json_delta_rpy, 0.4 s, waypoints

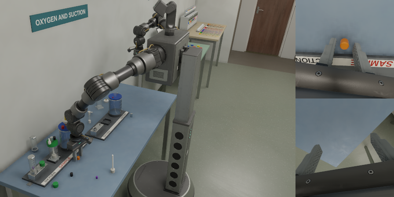R 389 -339 283, 0 0 -100, 78 -63 0, 98. L 366 604 24, 0 0 -100, 17 99 0, 34. Base. Camera -401 1607 1052, 30 -84 -46, -93 -36 6

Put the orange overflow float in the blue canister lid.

{"right": {"position": {"x": -0.2, "y": -0.3, "z": 0.0}, "rotation": {"roll": 0.2, "pitch": 0.1, "yaw": 0.0}}, "left": {"position": {"x": -0.4, "y": -0.1, "z": 0.4}, "rotation": {"roll": 0.1, "pitch": 0.2, "yaw": -0.6}, "grip": 0.13}, "base": {"forward": 0.1, "left": 0.0, "turn_left": 0.0}}
